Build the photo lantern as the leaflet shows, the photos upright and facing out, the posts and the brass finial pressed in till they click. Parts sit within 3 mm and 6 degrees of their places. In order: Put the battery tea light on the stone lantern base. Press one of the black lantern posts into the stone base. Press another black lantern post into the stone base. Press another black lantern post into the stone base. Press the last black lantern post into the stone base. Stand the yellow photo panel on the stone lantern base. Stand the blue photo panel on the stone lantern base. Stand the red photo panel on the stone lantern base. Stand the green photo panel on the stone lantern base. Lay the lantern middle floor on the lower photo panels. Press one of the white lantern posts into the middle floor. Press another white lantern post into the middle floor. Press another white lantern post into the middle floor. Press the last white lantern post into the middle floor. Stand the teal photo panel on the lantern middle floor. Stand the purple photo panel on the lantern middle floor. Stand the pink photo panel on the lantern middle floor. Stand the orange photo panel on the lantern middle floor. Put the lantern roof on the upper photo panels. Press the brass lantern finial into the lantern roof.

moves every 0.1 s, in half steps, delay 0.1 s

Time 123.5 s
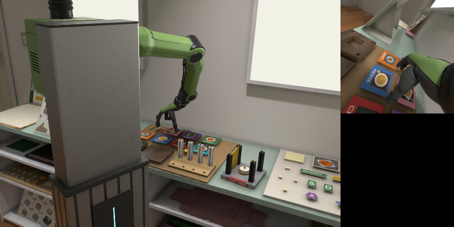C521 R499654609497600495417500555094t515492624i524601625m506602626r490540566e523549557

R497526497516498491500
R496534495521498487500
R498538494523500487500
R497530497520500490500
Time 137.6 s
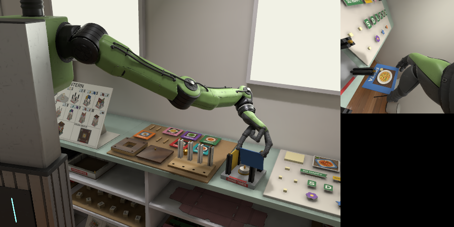C521 R579626502465577447579493439081t515498625i524595625m506593626r490542559e515575502

R531480546520498484500
R533486547522500484500
R530490548524500485500
R524490555522500484500
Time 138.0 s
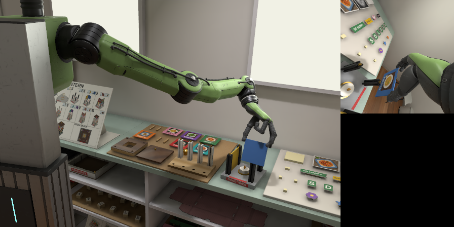C521 R585623511473587459578494438081t515498625i524595625m506593626r490542559e516572505

R507484572522500486500
R494480587522500486500
R489486581519498487500
R495494559515498488500
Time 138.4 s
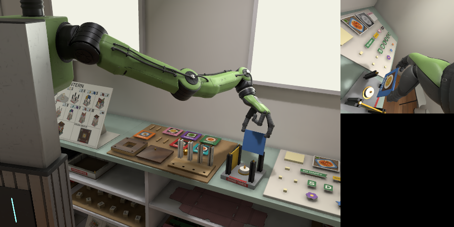C521 R586620529484595474578496438081t515498625i524595625m506593626r490542559e515572511

R498500531509500492500
hold
R499500502502500501500
hold
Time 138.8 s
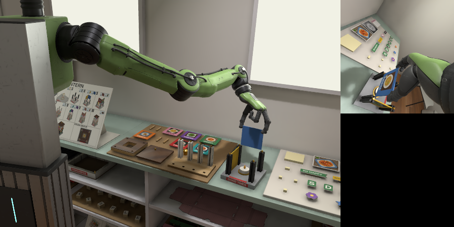C521 R586620533487597478578496437081t515498625i524595625m506593626r490542559e514572512

hold
hold
R501500498500502500500
R501504498
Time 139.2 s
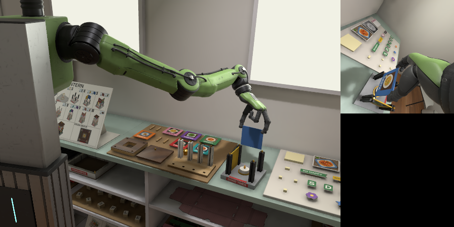C521 R586620533487597478578497437081t515498625i524595625m506593626r490542559e514572512

R500504500
hold
hold
R498502499
R496504499499500502500
